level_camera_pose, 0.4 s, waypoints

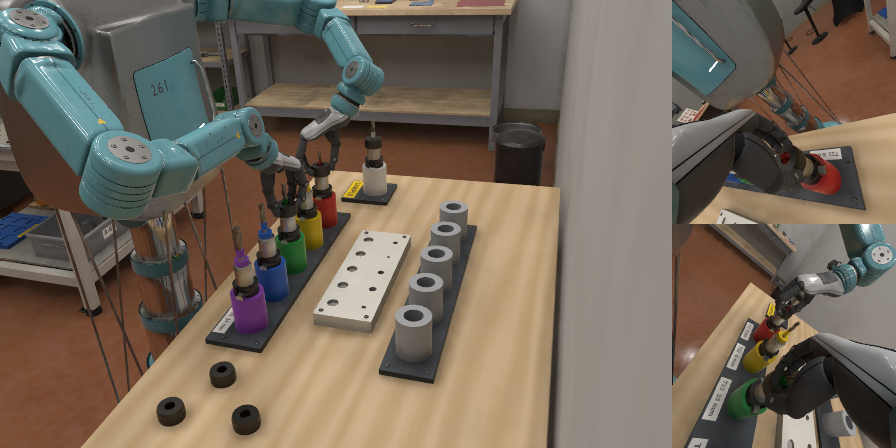R -135 546 1113, 0 100 0, 62 0 78, 33, tips 16 22 124, 24 70 125, 6 71 126. L -69 548 1303, 0 100 -1, 96 0 26, 33, tips 16 -23 124, 24 -71 125, 7 -71 125. Base. Camera 702, -3 47 88, 100 6 0
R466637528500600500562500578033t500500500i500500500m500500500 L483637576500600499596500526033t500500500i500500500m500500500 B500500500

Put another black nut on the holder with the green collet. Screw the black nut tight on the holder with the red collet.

R466637528500600500564500577019t501530490i498487497m500485494 L483637576501600500580500440019t502470490i499515496m499515495 B500499500
